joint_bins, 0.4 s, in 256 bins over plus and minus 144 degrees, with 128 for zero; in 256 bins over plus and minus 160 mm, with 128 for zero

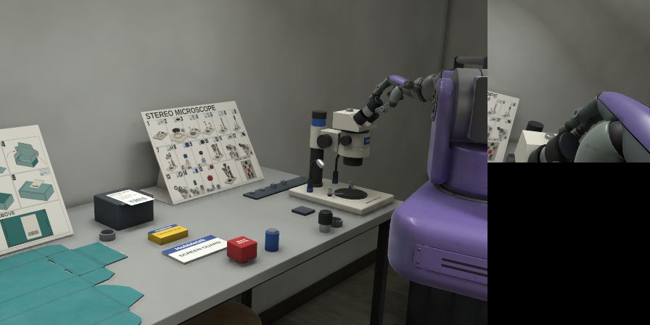R joints 71 87 102 77 -45 -61, 444 -625 324, 70 -10 -70, 53 -59 61, 30, tips 15 22 122, 25 67 123, 6 67 122, -8 28 65, -17 31 57. Torso joints 700. Base. Camera -58 901 530, 51 -82 -24, -85 -53 3

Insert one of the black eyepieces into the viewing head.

128 128 129 128 128 128 43 128 128 128 128 128 128 128 128 128 128 128 128 128 128 128 128 128 128 128
